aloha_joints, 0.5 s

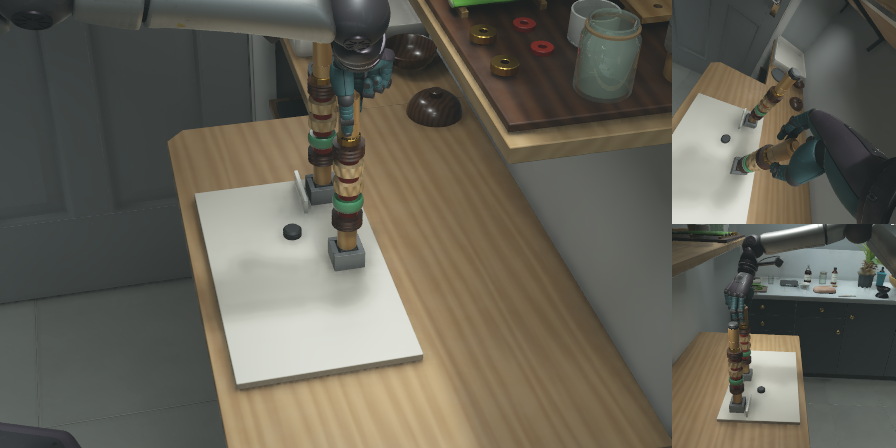R joints 17 59 46 57 -1 70 -84, 647 147 263, 0 0 -100, -7 100 0, 37, tips 15 21 125, 24 72 126, 6 73 126, -10 41 66, -22 39 59. Torso joints 767. Base. Camera 816 -1091 1061, -12 78 -62, 99 15 1
[0.295, 1.021, 0.797, 0.986, -0.014, 1.223, -1.469, 0.38, 0.015, 0.021, 0.125, 0.024, 0.072, 0.126, 0.006, 0.073, 0.126, -0.010, 0.041, 0.066, -0.022, 0.039, 0.059, 0.767, 0.000, 0.000, 0.000]

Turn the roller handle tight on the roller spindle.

[0.295, 1.021, 0.796, 0.986, -0.014, 1.223, -1.468, 0.06, 0.017, 0.045, 0.119, 0.022, 0.058, 0.123, 0.005, 0.060, 0.122, -0.010, 0.041, 0.063, -0.021, 0.039, 0.056, 0.766, 0.000, 0.000, 0.000]
